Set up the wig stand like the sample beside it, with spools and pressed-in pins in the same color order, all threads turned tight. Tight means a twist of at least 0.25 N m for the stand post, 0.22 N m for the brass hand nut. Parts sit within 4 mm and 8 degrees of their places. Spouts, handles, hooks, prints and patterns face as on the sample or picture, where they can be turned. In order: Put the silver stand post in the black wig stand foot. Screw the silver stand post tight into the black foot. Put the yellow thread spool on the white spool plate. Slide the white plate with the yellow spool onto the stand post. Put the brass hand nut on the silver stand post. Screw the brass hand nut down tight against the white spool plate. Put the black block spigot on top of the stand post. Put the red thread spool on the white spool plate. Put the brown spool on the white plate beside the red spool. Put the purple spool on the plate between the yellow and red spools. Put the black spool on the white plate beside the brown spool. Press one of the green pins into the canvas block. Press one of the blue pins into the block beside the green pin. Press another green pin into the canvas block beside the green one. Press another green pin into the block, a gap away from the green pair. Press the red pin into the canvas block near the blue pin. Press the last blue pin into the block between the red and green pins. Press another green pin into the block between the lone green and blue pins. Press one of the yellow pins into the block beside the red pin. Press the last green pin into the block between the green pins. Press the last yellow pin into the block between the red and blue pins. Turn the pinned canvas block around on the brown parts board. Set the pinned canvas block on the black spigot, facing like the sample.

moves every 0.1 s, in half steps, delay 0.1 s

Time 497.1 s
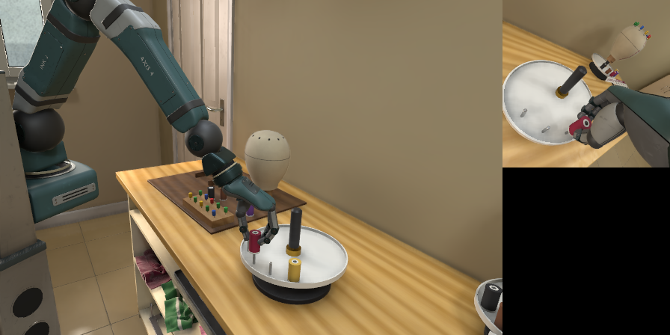C518 R509589413500600500596500472017t514528624i524560625m506561625e424470434

R500510500
R500512500
R499512502
R500512500
R500512500
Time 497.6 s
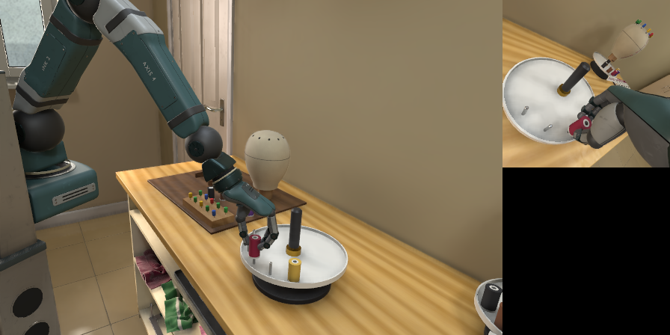C518 R509591413500600500596500472017t514528624i524560625m506561625e426472434

R500512500
R500512500
R500512500
R500512500
R500510500
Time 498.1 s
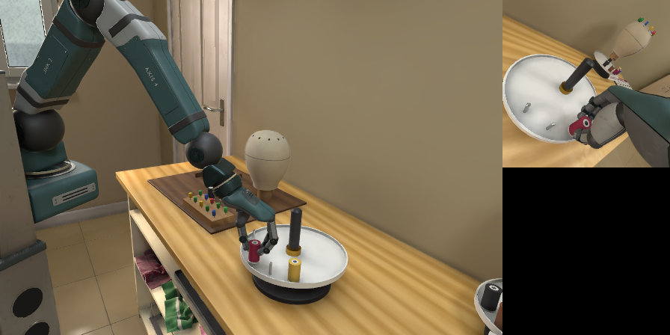C518 R509595413500600500596500472017t514528624i524560625m506561625e428473433

R500506500
R500502500
hold
Rt502511497i498493498m501495499
Rt502509498i498494498m500496499
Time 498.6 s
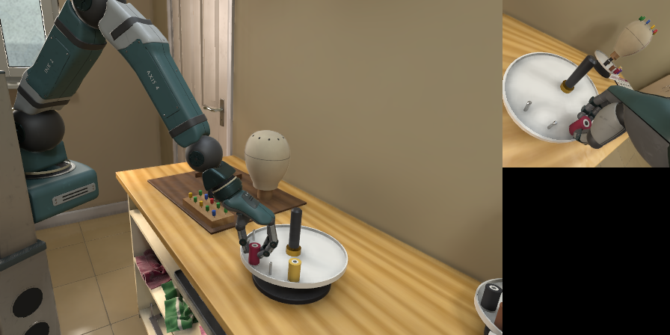C518 R509596413500600500596500472017t514528624i524560625m506561625e429474433

Rt501503499i500498499m500498499
R500498500t500499500i500501500m499501500
R500496500t499497500i501503500m500503500
R500494500t499496500i500505500m500505500
R500480500t500487500i501517500m500516500
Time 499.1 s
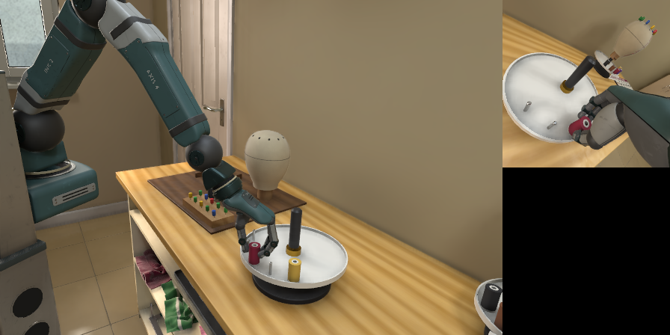C518 R509596413500600500596500472022t515526624i524563626m506563625e429474433

R499462502t500490500i499515500m500514500
R495446515500498500500t501494500i499510500
R492442533500494500500
R486458565498486499500
R480478592497478501500
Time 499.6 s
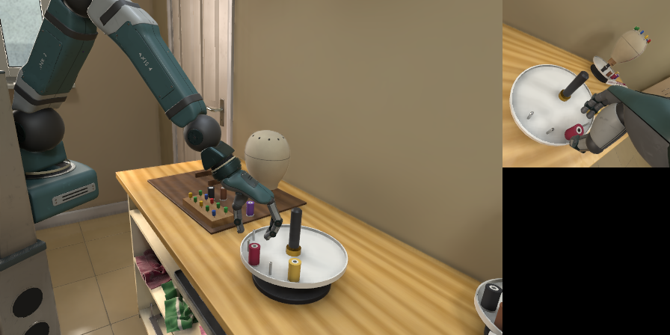C518 R508585417500600500597500474046t515516624i524578626m506577625e422469436

R477494608497474501500
R476498612497472501500
R476500612497470501500
R475500614498470499500
R475502616498470499500
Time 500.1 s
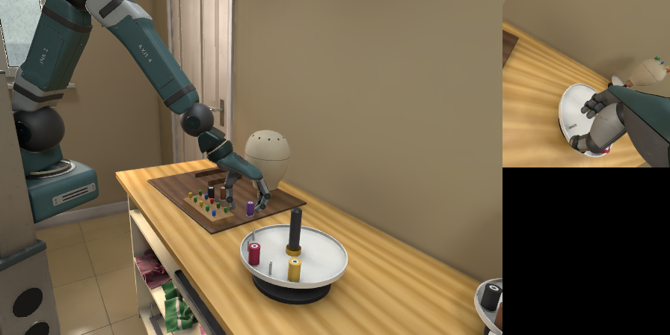C518 R502583443500600496600500498046t515516624i524578626m506578625e416464445

R475500616498470499500
R475500614497470501500
R475502616497470501500
R475504616498470499500
R475508616498470499500
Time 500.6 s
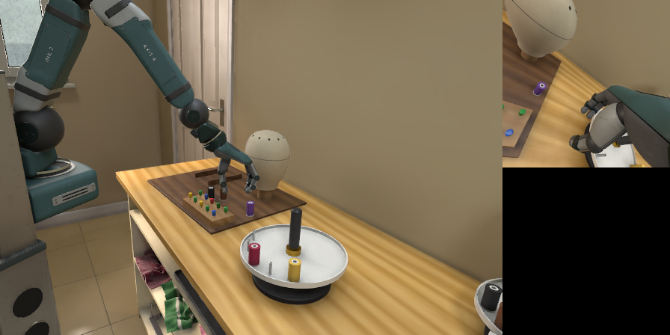C518 R496583471501600494597500525046t515516624i524578626m506578625e413463453

R475512616498468499500
R475518616498468499500
R475524614499470497500
R473528613499472497500
R474530611498472499500
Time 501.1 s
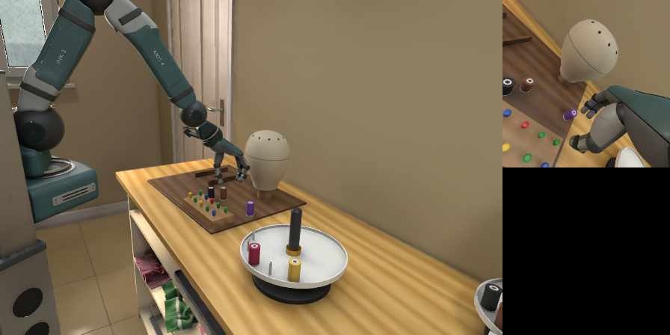C518 R490588499505600492586500550046t515516624i524578626m506578625e414465463

R474532611498472499500
R475534609499474497500
R474534603499476497500
R477534589499478497500
R481536574501482498500
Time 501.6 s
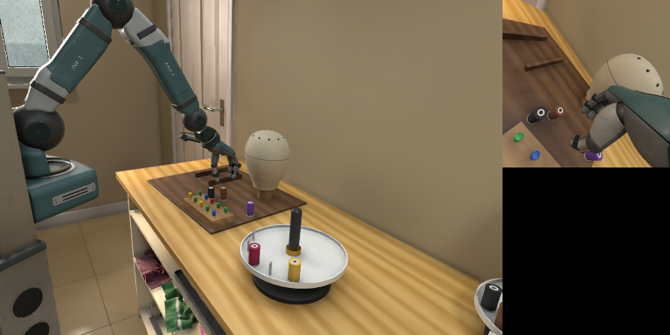C518 R484596525508599491572501569046t515516624i524578626m506578625e419471476

R487536548500490500500
R492534525500496500500
R496522511
hold
hold
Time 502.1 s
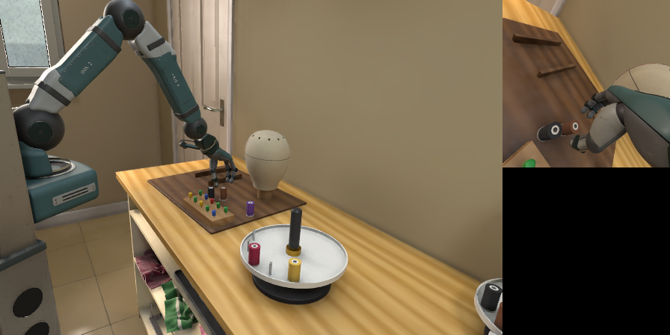C518 R482603533509599491567501574046t515516624i524578626m506578625e423477484

R498498499500500500500
hold
R500500500
hold
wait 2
R501518498t500506500i500495500m501495500
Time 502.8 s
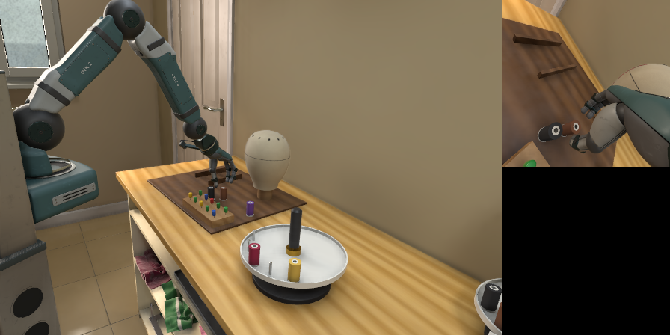C518 R482603534509599491567501574046t515516624i524578626m506578625e423477484

R501536498
R502542501i500494500m500495500
R500536500t500504500i500494500m500495500
R500520500t500504500i500494500m500495500
Rt500504500i500494500m500495500
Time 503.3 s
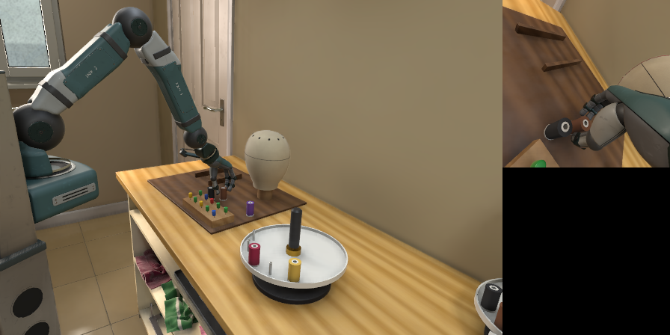C518 R482611533508599491567501574033t515523624i524570626m506571625e426482487

R500500500t500504500i500494500m500495500
Rt500504500i500494500m500495500
Rt500504500i500494500m500495500
Rt500505500i500494500m500495500
Rt499500500i500499500m500495500
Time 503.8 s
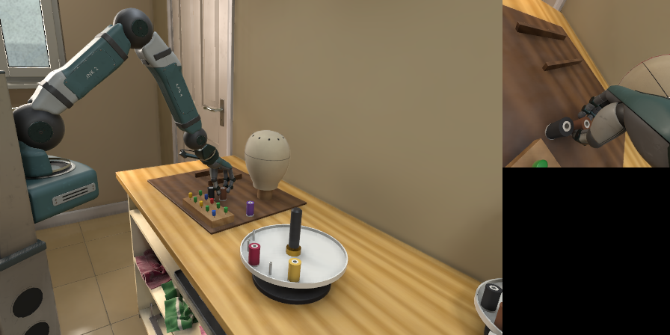C518 R482612533509599491567501574021t515527625i524562626m507564625e427482487

Rt500505499i500497499m500499499
Rt501511497i499495498m500497498
Rt501516495i499493497m499496497
Rt501512497i499495498
Rt501512497i499493498m500494498
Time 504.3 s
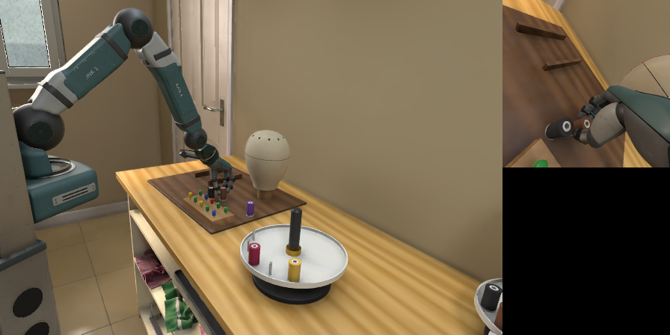C518 R482612533509599491567501574018t515529624i524560625m506563625e427482487

R500498500t501512497m500494498
R501482496
R504464489500502500500
R507452463500508500500
R514452435500514500500
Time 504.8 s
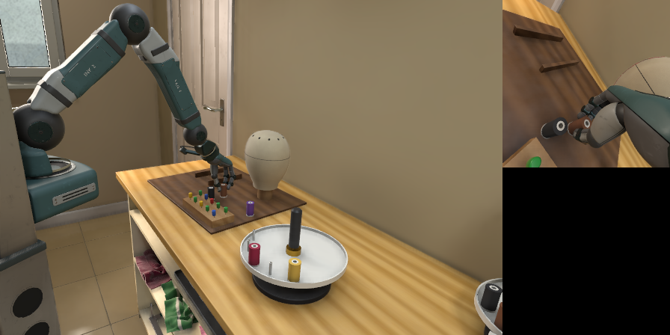C518 R482607532509599491568500573017t515529624i524560626m506563625e425480485

R521458410500518500500
R524464396500522500500
R524468390500524500500t502514497i498492498m500493498
R525470386500526500500t502516495i498491497
R527470385497526501500m500492497
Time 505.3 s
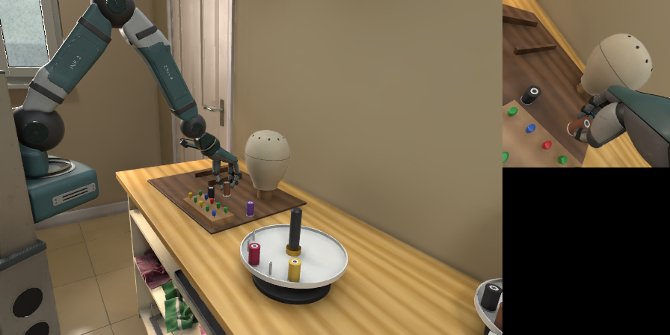C518 R487597508507599491580500560017t515529624i524560626m506562625e421471472

R527470385497526501500
R527470385498526499500
R525470384498526499500
R528470383498528499500
R528470383500528500500
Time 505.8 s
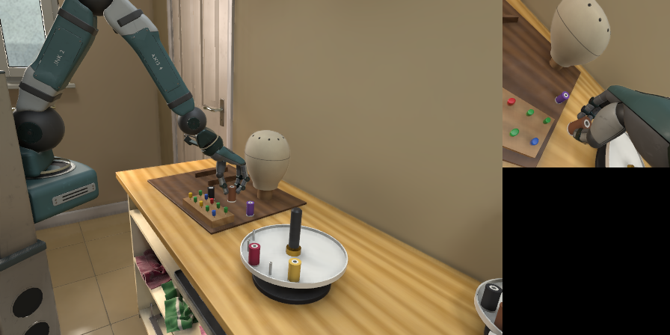C518 R493589480505599489592500540017t515529624i524560626m507562625e417465459

R528470383500528500500
R528468383498526499500
R526470382498526499500
R526470382498526499500
R525472384500526500500
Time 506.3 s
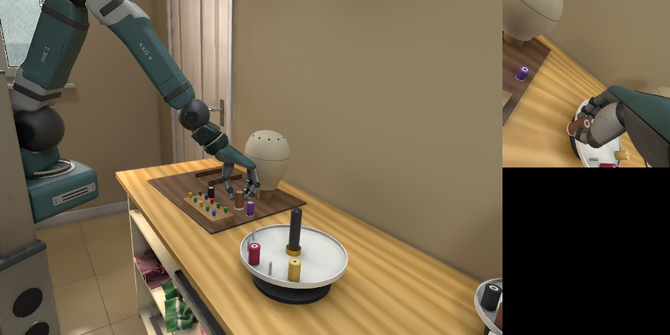C518 R499582452502599488599500517017t515529624i524560626m507562625e413463450

R524474388500524500500
R521484398497522501500
R518494414498516499500
R511512443498510499500
R506524468500506500500
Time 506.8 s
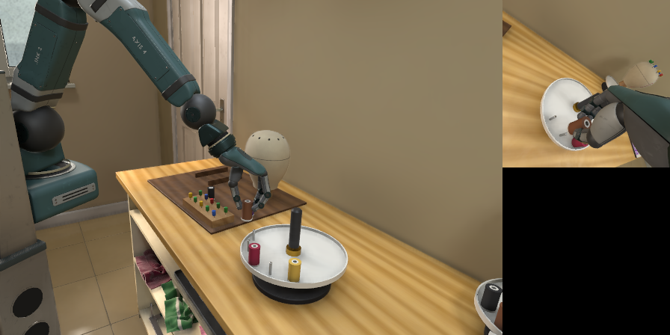C518 R505577428500599488600500498017t515529624i524560626m507562625e413463443

R502520486
hold
hold
hold
hold
hold
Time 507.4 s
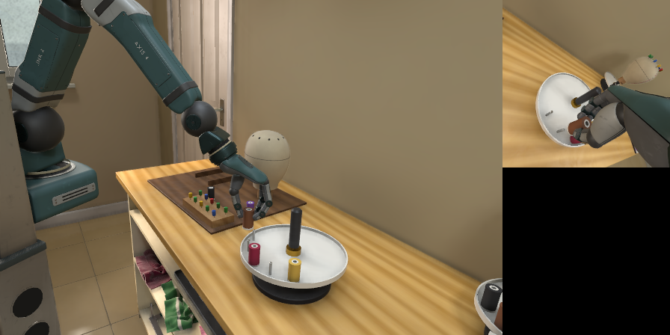C518 R505581425499599488600501496017t515529624i524560626m507562625e416465441

hold
R502518501
R506534502
R506538502
R504532501
R500518500
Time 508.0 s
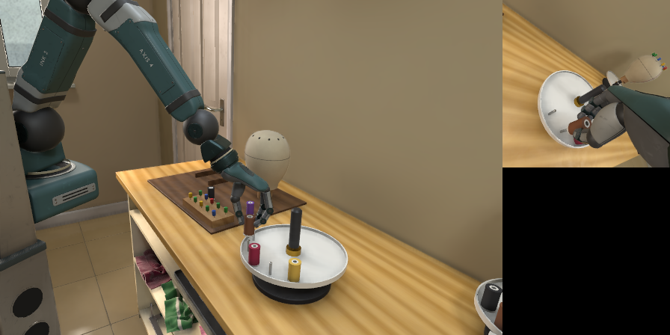C518 R506586425499599488600501496017t515529624i524560626m507562625e420467440

hold
hold
hold
R500502500
R500508500
R500512500
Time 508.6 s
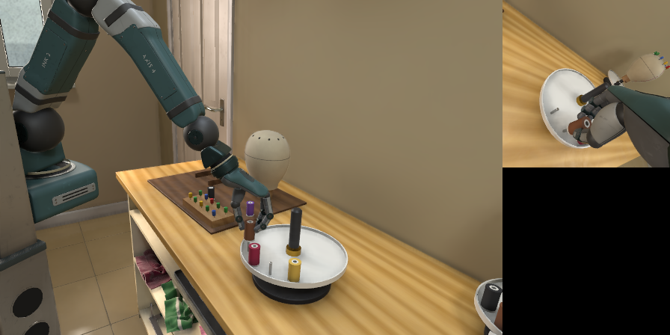C518 R506589425499599488600500496017t515529624i524560626m507562625e422468440

R500512500
R500512500
R500512500
R500512500
R500512500
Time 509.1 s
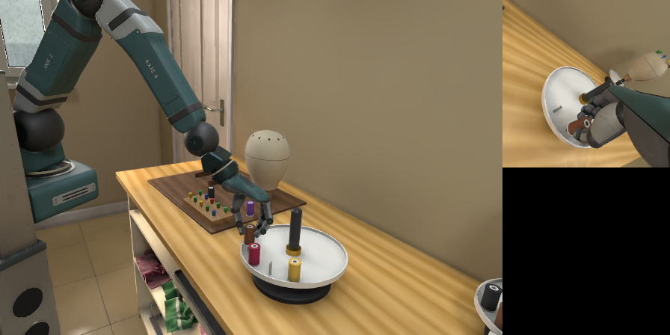C518 R506592425499599488600500496017t515529624i524560626m507562625e424469439

R498512499
R498512499
R500510500
R500510500
R500512500
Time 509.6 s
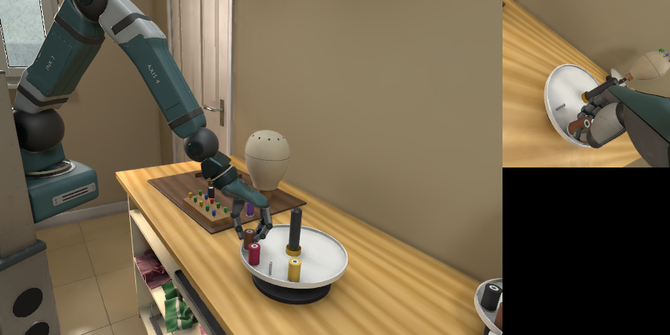C518 R506595425499599488600501496017t515529624i524560626m507562625e426471439

R500510500
hold
hold
Rt503516496i498491497
hold
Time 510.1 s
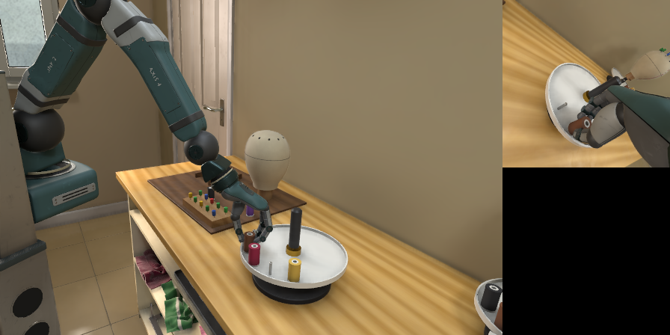C518 R506596425499599488600500496017t515529624i524560626m507562625e428472439

Rt501509498i499495498m500496498
Rt499501500i500499500m500499500
R500498500t499498500i500502500m500502500
Rt499497499i500504500m500504500
R499490502t500492500i501513500m500510500
